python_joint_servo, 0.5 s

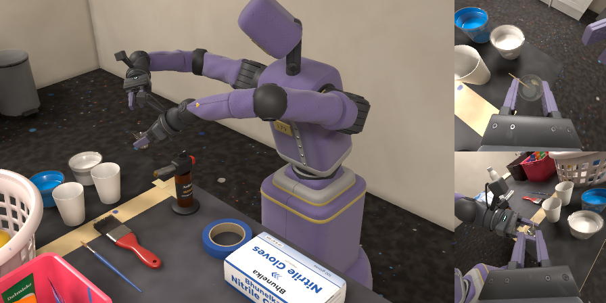R joints -40 81 75 100 144 -58 -44, 418 -298 179, 62 72 -30, 69 -69 -22, 17. L joints 133 -11 -114 77 80 -20 -130, 453 -240 104, 40 -72 -57, -87 -49 0, 35. Torso joints 71. Camera 1105 794 792, -58 -63 -52, -72 70 -4
right.servo_j([-0.706, 1.414, 1.307, 1.747, 2.516, -1.009, -0.765])
right.gripper.move(0.017)
left.servo_j([2.319, -0.197, -1.996, 1.351, 1.399, -0.357, -2.274])
left.gripper.move(0.035)
torso.move(0.071)

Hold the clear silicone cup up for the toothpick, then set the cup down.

left.servo_j([2.177, -0.207, -2.021, 1.350, 1.089, -0.356, -2.071])
left.gripper.move(0.034)
